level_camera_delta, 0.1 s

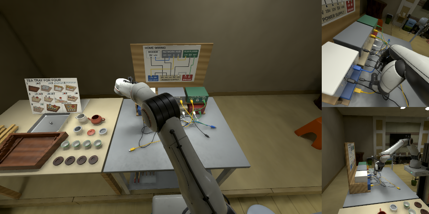R -88 642 707, -4 95 32, 100 5 -4, 7, tips 25 46 155, 25 87 157, 9 61 105, -14 57 94, -31 55 85. Base. Head -2 42. Camera 794, 0 67 74, 100 0 0

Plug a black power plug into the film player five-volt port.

R504500464499517499501t500499500i500501500m500500499r500500500l500500500 B500500500
